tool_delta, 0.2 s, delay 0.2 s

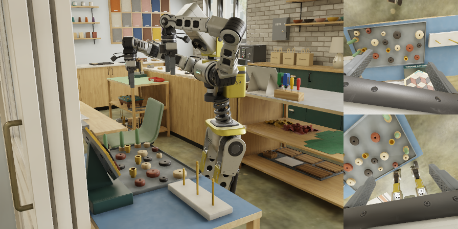R -214 236 1718, 0 100 0, -19 0 98, 110. L -11 149 1473, 0 100 0, 19 0 -98, 110. Base. Camera 1417, -1 23 97, 100 3 0

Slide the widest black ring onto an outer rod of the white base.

R498499499500500500500 L502501499500500500500 B528500484
